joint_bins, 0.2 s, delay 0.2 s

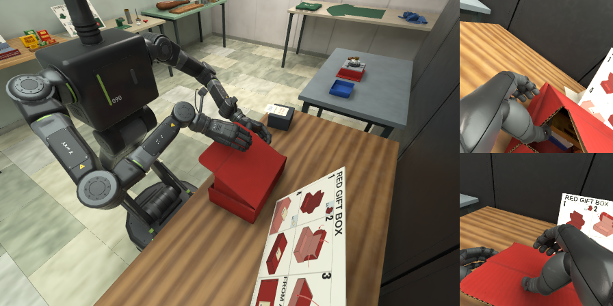R joints 61 14 -75 109 13 -71 95, 468 131 199, 22 54 -82, 96 2 27, 56, tips 16 12 125, 21 83 126, 4 83 126, -13 83 121, -27 85 109. L joints 3 53 -29 113 -16 -28 143, 495 245 100, 61 -70 -37, -76 -66 0, 61, tips 15 -9 124, 21 -84 125, 4 -84 125, -12 -85 121, -28 -87 109. Torso joints 325. Base. Camera 754 -370 712, -39 59 -71, 84 54 -1

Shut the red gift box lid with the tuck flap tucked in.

125 127 125 115 118 141 131 149 128 128 128 128 128 128 128 128 128 128 128 128 128 128 128 128 127 128 127 127 129 128 157 129 127 128 128 128 128 128 128 128 128 128 128 128 128 128 129 128 128 128
